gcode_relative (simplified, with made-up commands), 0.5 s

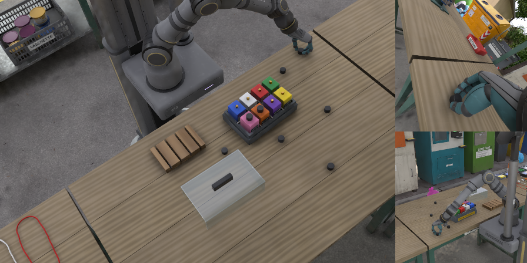R 279 472 17, 0 0 -100, 87 49 0, 17, tips 13 23 104, 20 52 105, 5 52 105. Base. Camera 1025 -375 1285, -47 23 -85, 57 81 -10

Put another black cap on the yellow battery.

G91 G1 X29.6 Y-45.7 Z77.3 A0.3 B-0.2 C-2.0 S1.2
M100 (thumb) -0.6 1.6 -0.3
M100 (index) -0.9 -1.1 -0.3
